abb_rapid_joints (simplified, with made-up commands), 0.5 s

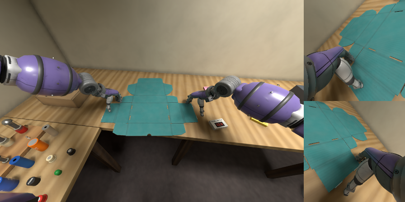R joints 80 56 -65 95 66 -58 11, 544 -249 22, -12 -5 -99, 90 43 -13, 96, tips 15 -12 123, 21 106 124, 4 106 125, -13 107 122. L joints -47 140 36 91 88 -22 30, 566 221 20, -12 6 -99, -91 40 13, 75, tips 15 -2 125, 20 -92 126, 4 -92 125, -12 -93 122. Torso joints 441. Base. Head 0 46. Camera 163 0 475, 69 0 -72, 0 -100 0
T_ROB_R: MoveAbsJ [80.4,56.4,-65.3,94.9,65.9,-57.6,11.2], v10, fine, tool0;
T_ROB_R: g_MoveTo 96.0;
T_ROB_R: Set_thumb [15.0,-12.1,123.0];
T_ROB_R: Set_index [21.0,105.9,124.1];
T_ROB_R: Set_middle [4.2,105.7,125.1];
T_ROB_R: Set_ring [-12.5,106.7,121.6];
T_ROB_L: MoveAbsJ [-47.3,139.8,36.4,90.9,88.2,-21.5,29.6], v10, fine, tool0;
T_ROB_L: g_MoveTo 75.4;
T_ROB_L: Set_thumb [15.1,-1.6,124.8];
T_ROB_L: Set_index [20.3,-92.1,125.8];
T_ROB_L: Set_middle [4.1,-92.0,125.3];
T_ROB_L: Set_ring [-12.4,-92.6,121.6];
Set_torso [440.5];
Set_base [0.0,0.0,0.0];
Set_head [-0.1,46.1];

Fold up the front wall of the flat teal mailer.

T_ROB_R: MoveAbsJ [78.6,63.8,-61.7,107.6,68.5,-51.2,12.1], v150, fine, tool0;
T_ROB_R: Set_thumb [14.9,-12.0,123.1];
T_ROB_R: Set_index [21.1,105.6,124.2];
T_ROB_R: Set_middle [4.2,105.8,125.7];
T_ROB_L: MoveAbsJ [-43.5,136.1,41.7,96.1,87.9,-29.7,29.4], v100, fine, tool0;
T_ROB_L: g_MoveTo 75.0;
T_ROB_L: Set_thumb [15.3,-1.7,124.8];
T_ROB_L: Set_index [22.1,-91.3,125.2];
T_ROB_L: Set_middle [3.7,-92.1,125.3];
T_ROB_L: Set_ring [-12.5,-92.2,121.6];
Set_base [0.1,0.0,0.0];
Set_head [0.0,46.1];
